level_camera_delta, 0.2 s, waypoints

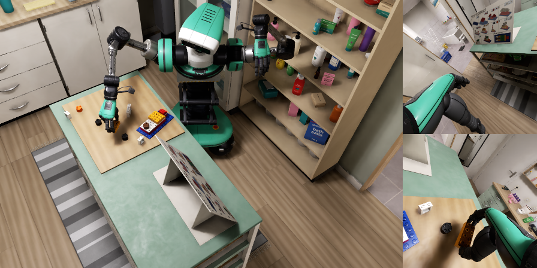R -412 1319 1121, -1 100 -1, -19 -1 -98, 57, tips 15 10 125, 24 82 125, 7 82 125, -10 42 56, -22 42 51. L 289 1135 1360, 0 100 -1, -6 1 100, 96, tips 15 12 123, 21 -106 124, 4 -106 125, -13 -107 122, -28 -104 102. Base. Camera 1412, 1 78 63, 100 -1 0

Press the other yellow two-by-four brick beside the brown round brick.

R543491515501467500485t502535493i498483498m499482496r500500500l500500500 L500500500500500500500t500500500
